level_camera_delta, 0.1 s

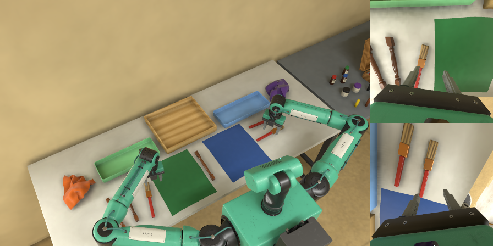R 440 1474 1174, 0 100 -1, 84 -1 -54, 62. L -189 1465 858, 0 100 0, 95 0 32, 62. Base. Camera 1566, -2 77 64, 100 2 0

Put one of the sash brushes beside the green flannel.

R506511516501518500494 L492512480500502500494 B500500500
